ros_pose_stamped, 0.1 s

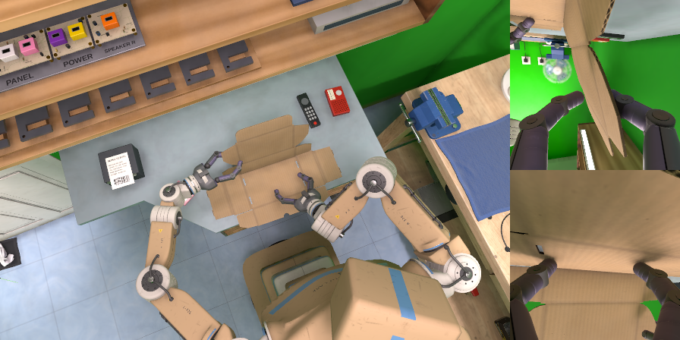R 424 -42 896, 75 19 -63, -25 97 0, 87, tips 0 -51 146, 0 52 146. L 550 111 1000, 22 -97 -13, 97 23 -10, 22, tips 0 19 146, 0 -20 147. Base. Camera 239 173 2087, 23 -10 -97, -37 -93 1
right_pose: {position: {x: 0.4238, y: -0.0424, z: 0.8959}, orientation: {x: -0.111, y: 0.895, z: 0.055, w: 0.428}}
right_gripper: {position: 0.0866}
right_thumb: {thumb_x: 0.0000, thumb_y: -0.0515, thumb_z: 0.1459}
right_index: {index_x: 0.0000, index_y: 0.0518, index_z: 0.1463}
left_pose: {position: {x: 0.5498, y: 0.1105, z: 1.0000}, orientation: {x: 0.438, y: 0.612, z: -0.436, w: 0.493}}
left_gripper: {position: 0.0224}
left_thumb: {thumb_x: 0.0000, thumb_y: 0.0189, thumb_z: 0.1460}
left_index: {index_x: 0.0000, index_y: -0.0201, index_z: 0.1470}
base: {forward: 0.0000, left: 0.0000, turn_left: 0.000}

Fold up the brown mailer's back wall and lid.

right_pose: {position: {x: 0.4225, y: -0.0426, z: 0.8889}, orientation: {x: -0.113, y: 0.899, z: 0.053, w: 0.420}}
right_gripper: {position: 0.0716}
right_thumb: {thumb_x: 0.0000, thumb_y: -0.0489, thumb_z: 0.1462}
right_index: {index_x: 0.0000, index_y: 0.0481, index_z: 0.1477}
left_pose: {position: {x: 0.5642, y: 0.1478, z: 0.9971}, orientation: {x: 0.378, y: 0.652, z: -0.457, w: 0.473}}
left_gripper: {position: 0.0228}
left_index: {index_x: 0.0000, index_y: -0.0179, index_z: 0.1465}
base: {forward: 0.0000, left: -0.0001, turn_left: 0.000}
